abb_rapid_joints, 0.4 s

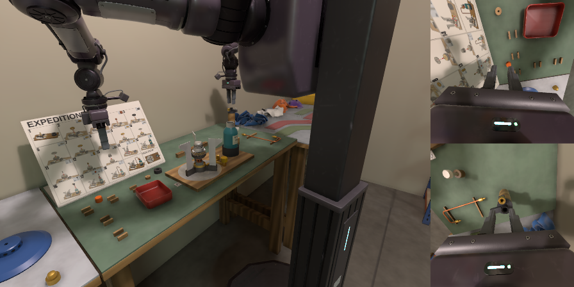R joints 103 27 -129 59 -66 27 -144, 618 -288 195, -1 0 -100, 100 -4 -1, 28. L joints 116 73 -132 98 -72 5 -164, 437 434 181, 0 0 -100, -99 12 0, 22. Torso joints 839. Base. Camera -323 558 434, 74 -57 -36, -62 -79 -4
T_ROB_R: MoveAbsJ [102.9,27.2,-129.4,59.3,-66.1,26.9,-143.9], vmax, fine, tool0;
T_ROB_R: g_MoveTo 27.9;
T_ROB_L: MoveAbsJ [115.7,73.0,-131.7,97.9,-72.0,4.7,-163.7], vmax, fine, tool0;
T_ROB_L: g_MoveTo 22.4;
Set_torso [838.8];
Set_base [0.0,0.0,0.0];

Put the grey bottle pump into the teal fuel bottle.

T_ROB_R: MoveAbsJ [101.2,26.6,-129.9,57.3,-64.4,26.6,-144.6], vmax, fine, tool0;
